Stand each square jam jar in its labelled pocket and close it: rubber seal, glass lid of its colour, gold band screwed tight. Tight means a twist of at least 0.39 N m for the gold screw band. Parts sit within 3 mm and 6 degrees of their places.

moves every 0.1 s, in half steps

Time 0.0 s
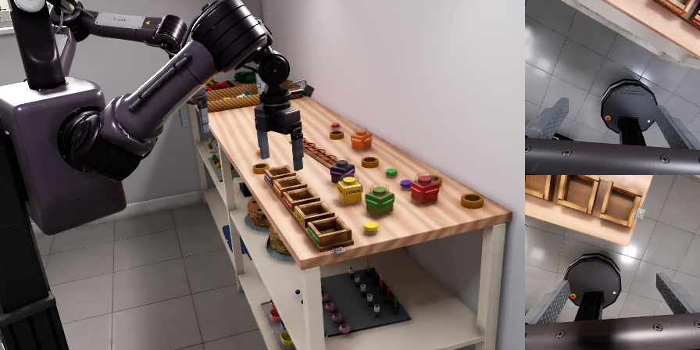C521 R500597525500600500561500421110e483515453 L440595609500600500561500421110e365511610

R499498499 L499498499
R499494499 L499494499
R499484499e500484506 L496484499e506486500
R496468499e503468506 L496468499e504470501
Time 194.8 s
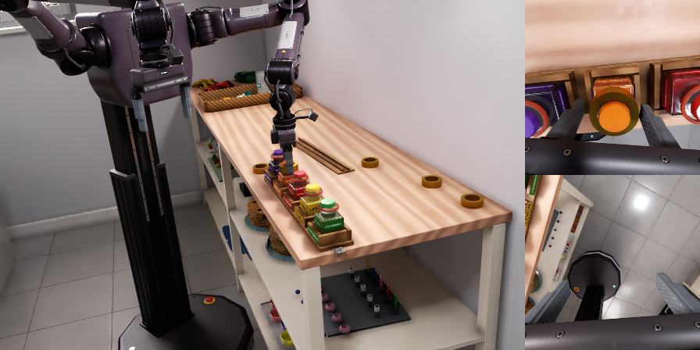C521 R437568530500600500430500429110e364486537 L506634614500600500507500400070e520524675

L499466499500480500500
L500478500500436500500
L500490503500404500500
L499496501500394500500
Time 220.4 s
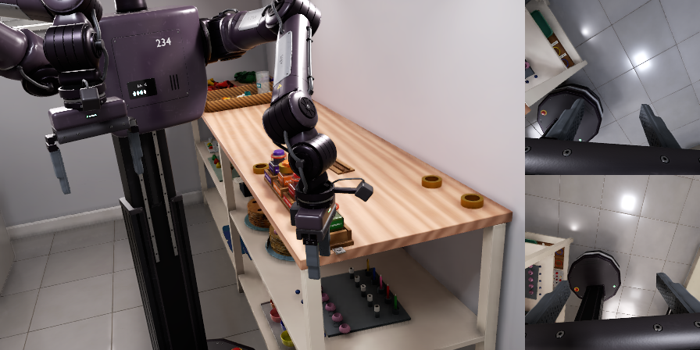C521 R426569446500600500414500450110e356486473 L513624456500600501466501406070e512516525

hold
hold
hold
hold
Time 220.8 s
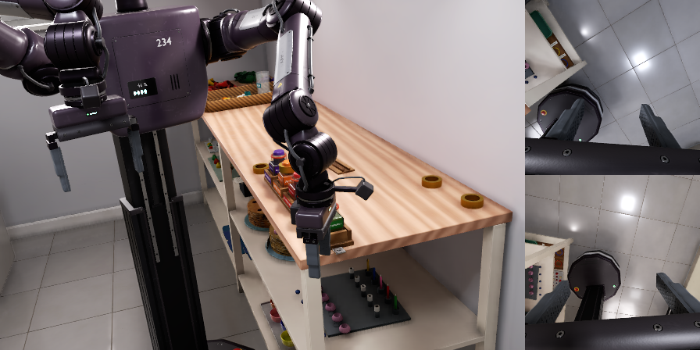C521 R426568448500600500414500450110e356486473 L514623457500600500466500406070e513516525

hold
hold
hold
hold
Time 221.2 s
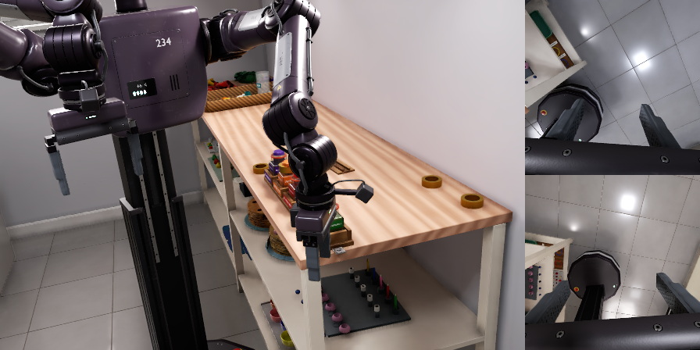C521 R426569446500600500414500450110e357486472 L514624456500600501466501406070e512517524

hold
L510500515499486499506
L520502522499470499500
L523504525500464500500
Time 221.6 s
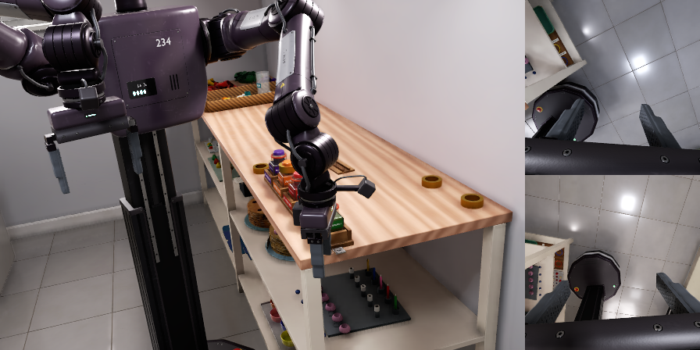C521 R426568447500600500414500450110e356486472 L516624458501600500476500403070e515517526

L523504525500464497500
L521502527500464497500
L521500527500464497500
L523502525500462497500
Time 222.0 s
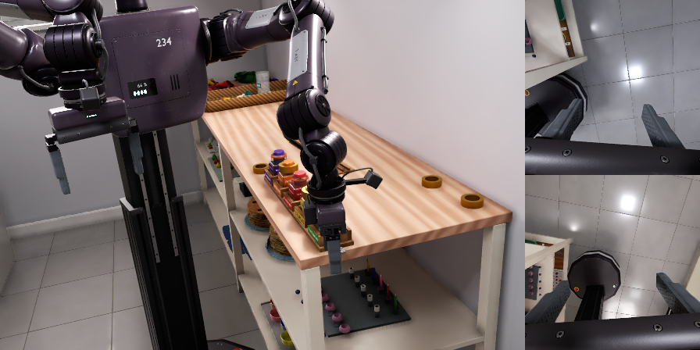C521 R426568446500600500414500450110e356486472 L521625463503600501504500400076e520518530

L520502525499462499500e520518514
L521502527501464499500e521522515
L523502525501464499500e520524514
L521502524500464497500e514516511
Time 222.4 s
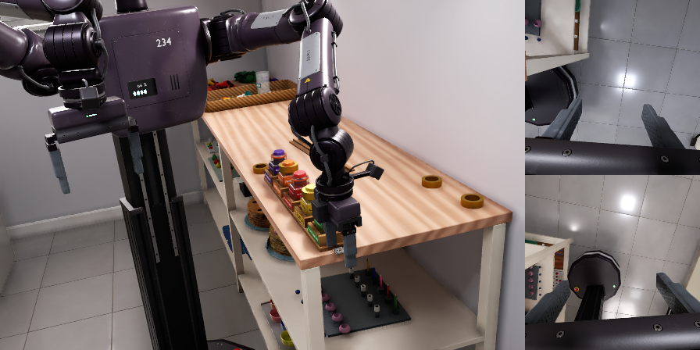C521 R426568446500600500414500450110e356486472 L526626468504600502533500405076e525521534

L521504527500464497500
L520502525501464499500
L520502525501462499500
L521502527501462499500
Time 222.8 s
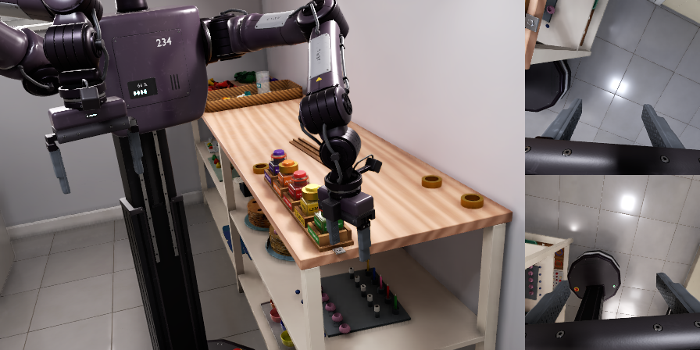C521 R426568447500600500414500450110e356486472 L530627473505600504558500419076e529523538

L520502525501464499500
L521502524501464499500
L520502525501464499500
L520502525501464499500
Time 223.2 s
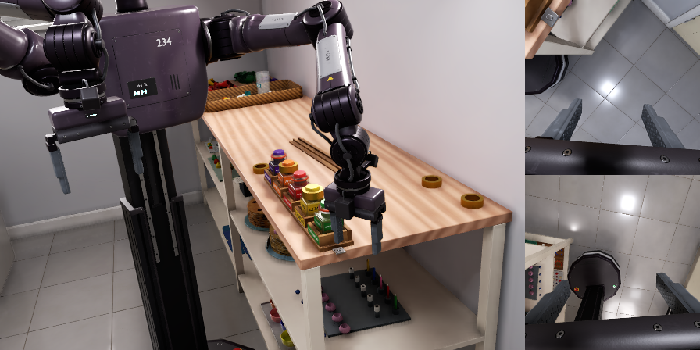C521 R426568446500600500414500450110e356486472 L535627478504600506579500438076e532524541

L520502525501464499500
L521502527501462499500
L520502525501462499500
L520502525503464497500
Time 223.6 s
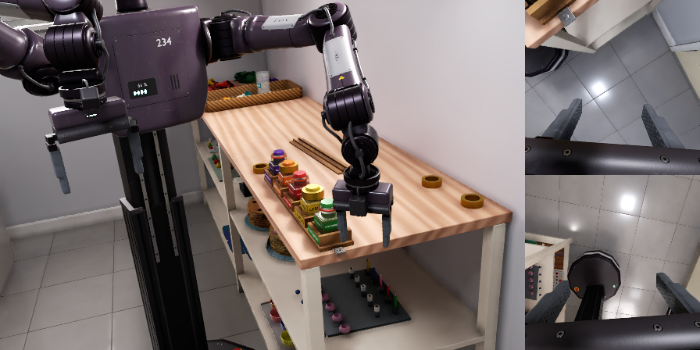C521 R426568447500600500414500450110e356486472 L540628483503600508593500463076e535526545

L520502525501464499500e501502501
Re508500497 L519502524503464500500
L517504525503464500500e504506504
L519504527503462500500
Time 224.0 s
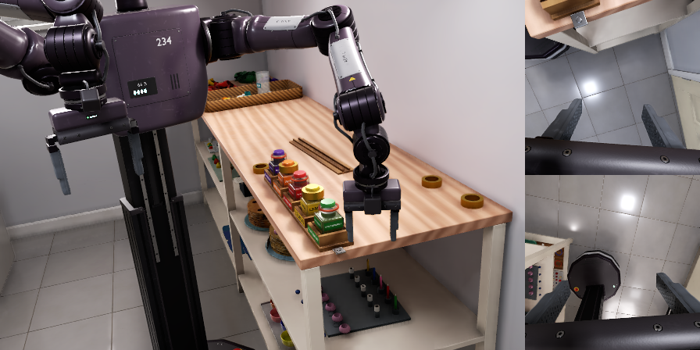C521 R426569447500600500414500450110e356486472 L544630489501599511600500490076e536527548

L521496524501462499500
L519502527503464500500
L517504525501464501500
L519504524500464500500
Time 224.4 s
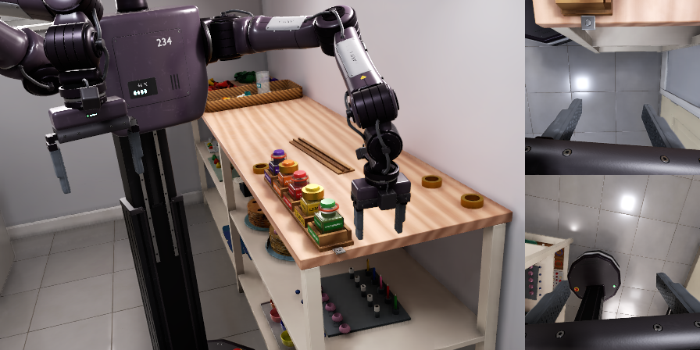C521 R426568447500600500414500450110e356486472 L549630493497599512598500519076e539529551

L519502524501464499500
L517502525503462500500
L517502525501462501500
L519502524501464501500
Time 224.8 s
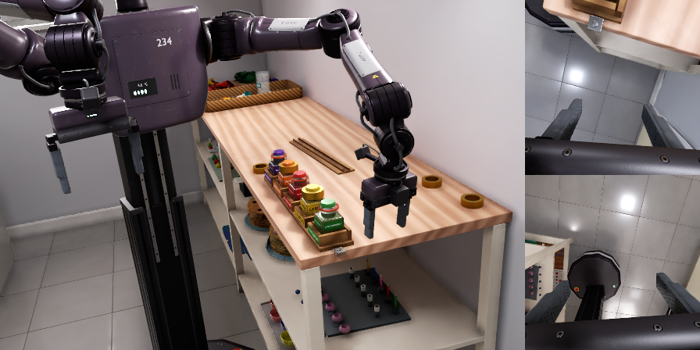C521 R426568447500600500414500450110e356486472 L554631498494599512588500547076e541530556

L519500524501464501500
L519500524501464501500
L517502522501464501500
L517502522503464500500
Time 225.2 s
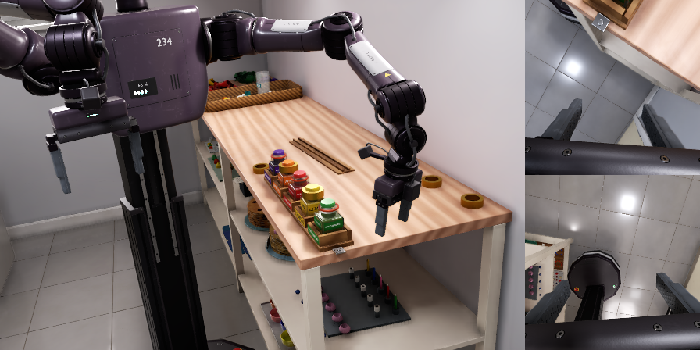C521 R426568447500600500414500450110e356486472 L558632503489599511572500569076e542532560

L517502522501464501500
L519502524501462501500
L517502522501462501500
L517502522501464501500
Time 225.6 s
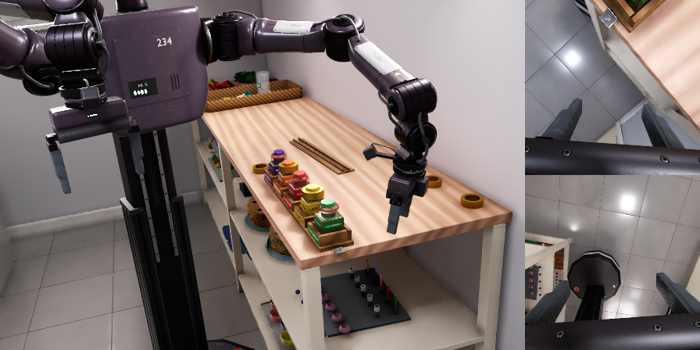C521 R426568447500600500414500450110e356486472 L563632508485599509549500587076e544534564

L517502522501464501500
L517502522500464503500
L517502522499464501500
L517500522500462500500
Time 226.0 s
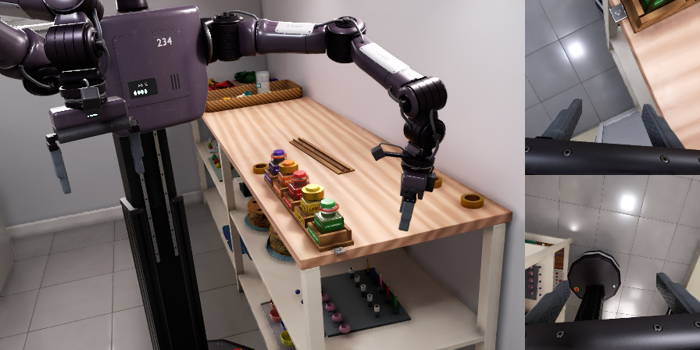C521 R426568447500600500414500450110e356486472 L567633512482598504523500597076e545536569

L517500522501462501500
L519502521500464503500
L519502521500464503500
L517502522499464501500
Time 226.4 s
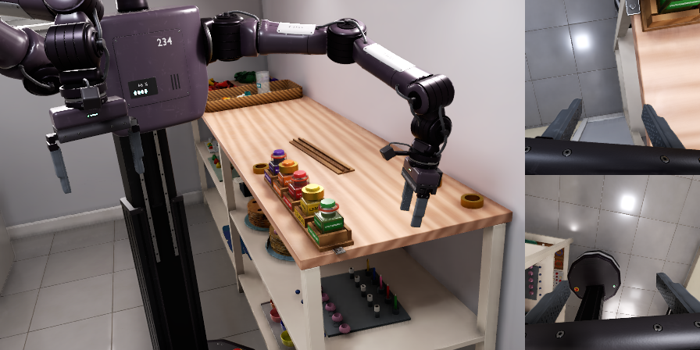C521 R426568447500600500414500450110e357486472 L572634517479598499494500600076e546537574

L517500522499464501500
L517500522500464503500
L519502521499464501500
L519502518499462501500
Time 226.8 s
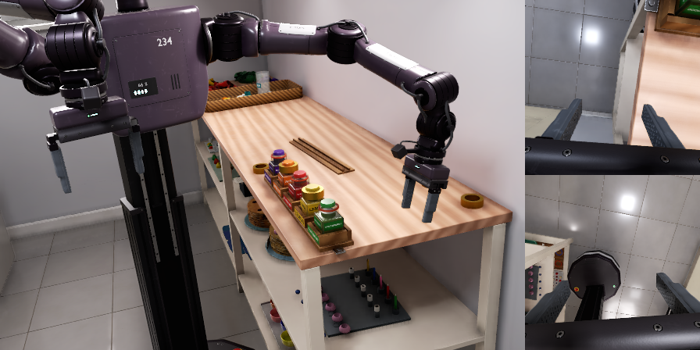C521 R426568447500600500414500450110e357486472 L577635521479598492467500594076e547539580

L519502521501462501500
L519500521500464500500
L517500520499464501500
L519500521499464501500
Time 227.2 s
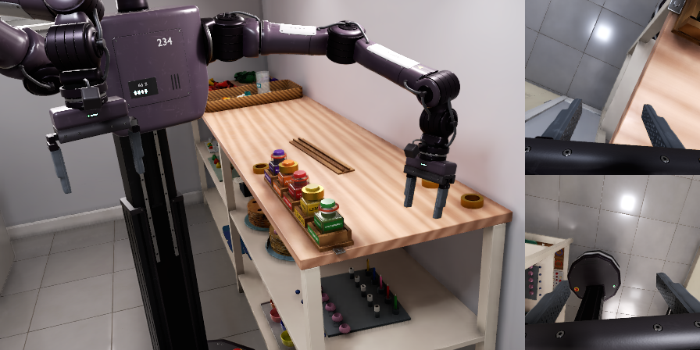C521 R426568447500600500414500450110e357486472 L582635526481597487441499581076e547540585

L519502521499464501500
L519502521497462500500
L519500521497462500500
L519500521499464501500
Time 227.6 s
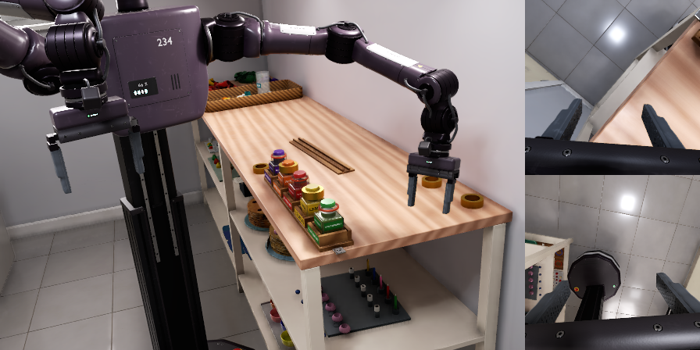C521 R426568447500600500414500450110e357486472 L587636530485597480421500561076e547540592

L519502521499464501500
L520502520497464500500
L521502521497464500500
L521500521497464500500
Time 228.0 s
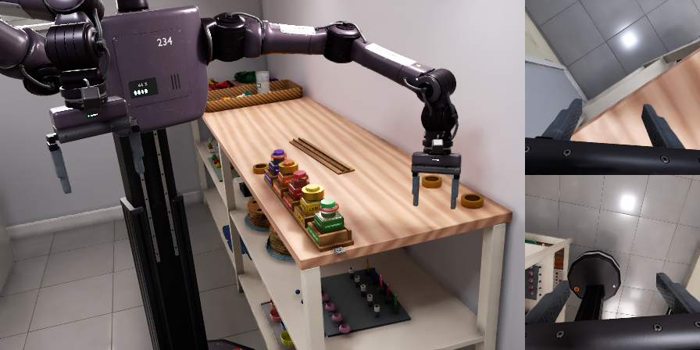C521 R426568447500600500414500450110e357486472 L592637535490596475407500536076e546541597

L520500522497464500500
L520500522497464500500
L521500521497462500500
L521502521499462499500
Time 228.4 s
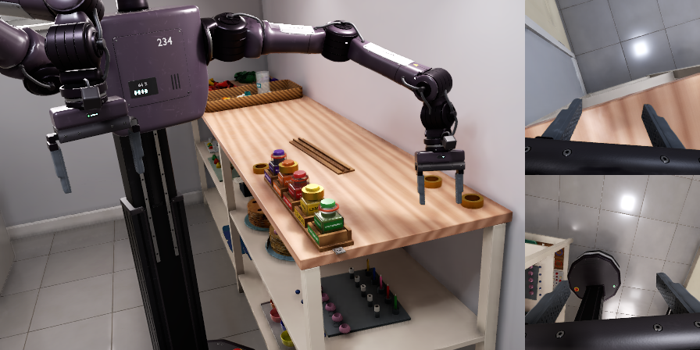C521 R426568447500600500414500450110e357486472 L597638539498596472400500508076e545541603

L519502521499466499500
L510500515500480500500
L501498504500494500500
hold
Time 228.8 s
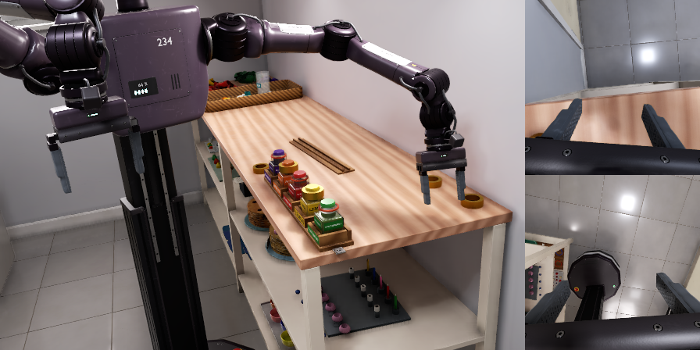C521 R426568447500600500414500450110e357486472 L600638542502596471400500492076e545541605

hold
hold
hold
L494496500
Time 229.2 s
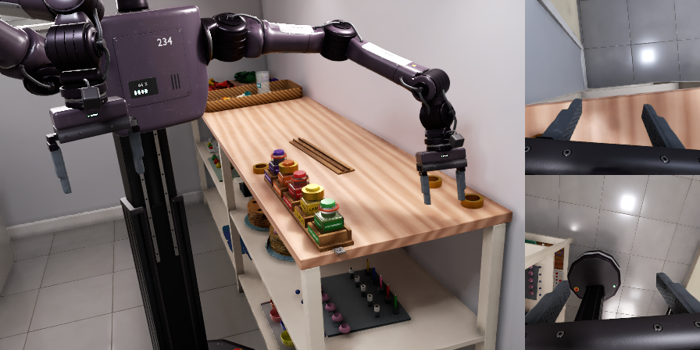C521 R426568447500600500414500450110e357486472 L600638542502596471400500492076e545541605

L493496499
hold
hold
hold
L507500510497484500500
